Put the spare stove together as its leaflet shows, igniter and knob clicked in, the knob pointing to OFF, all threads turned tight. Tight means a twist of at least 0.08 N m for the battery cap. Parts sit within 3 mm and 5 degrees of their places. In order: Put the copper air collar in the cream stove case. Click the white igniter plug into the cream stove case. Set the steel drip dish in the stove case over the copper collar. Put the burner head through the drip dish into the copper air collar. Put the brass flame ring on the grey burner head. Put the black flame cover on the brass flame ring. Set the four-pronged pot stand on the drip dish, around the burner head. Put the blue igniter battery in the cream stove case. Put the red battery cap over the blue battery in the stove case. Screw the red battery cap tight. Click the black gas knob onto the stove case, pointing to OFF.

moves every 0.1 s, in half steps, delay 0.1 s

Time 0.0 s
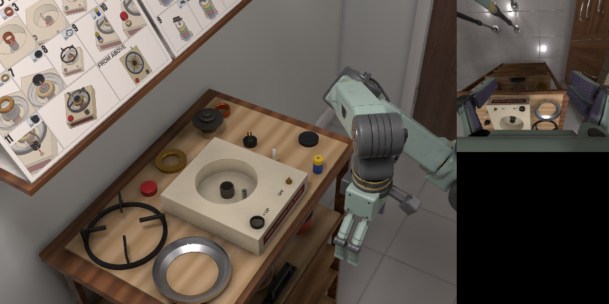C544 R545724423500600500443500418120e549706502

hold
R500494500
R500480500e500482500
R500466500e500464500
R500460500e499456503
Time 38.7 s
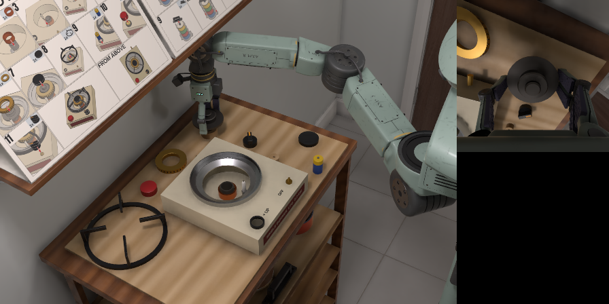C544 R464777571500600500522500598087e553729556

R500488500
R500474500
R500466500
R502466499
R508476497
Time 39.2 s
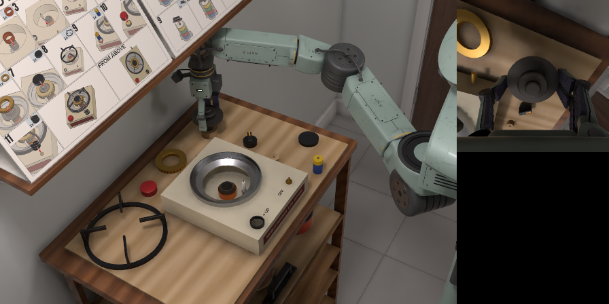C544 R464773571500600500522500597087e552727555

R517484493500498500500
R533492484500496500500
R546498478501496502500
R558502472501494504500
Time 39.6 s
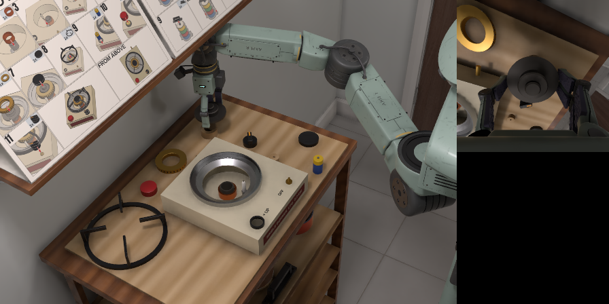C544 R468770569500600500521500598087e556725556

R565502467501492504500
R566498459505490507500
R562490450506488508500e580500513
R548470440505486507500e554490504
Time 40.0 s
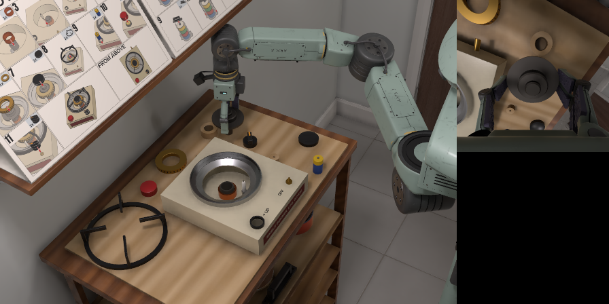C544 R482770561495600504515497599087e577724561

R531450432504486502500
R511436422503486498500
R497432415501486494500
R484446407497488492500
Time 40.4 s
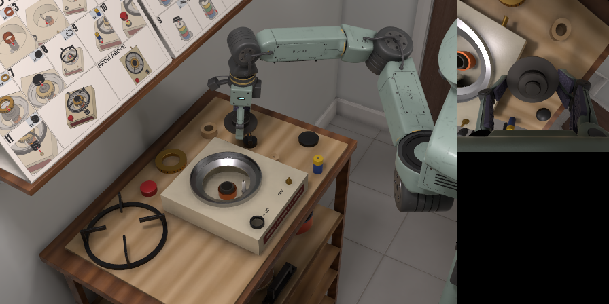C544 R488762549492599506506494600087e580720560

R475462398495486493500
R470490394495486493500
R470512397495486493500
R472530407494488495500
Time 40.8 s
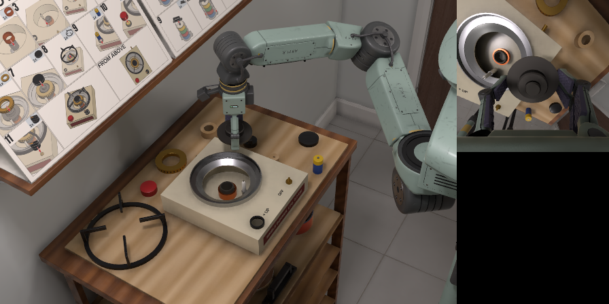C544 R483755526498600504495496600087e565713554

R477536421495490496500
R483532441496494498500
R490522461497496499500
R495510482
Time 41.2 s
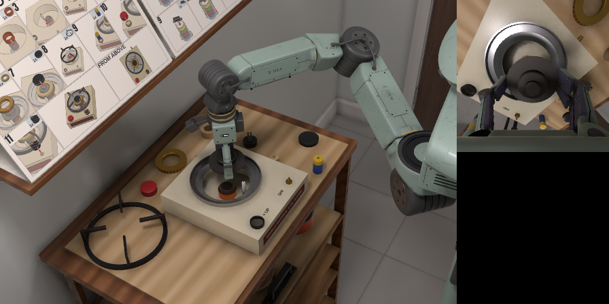C544 R478761512500600501489499599087e557715553

R498502494
hold
hold
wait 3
R500502500
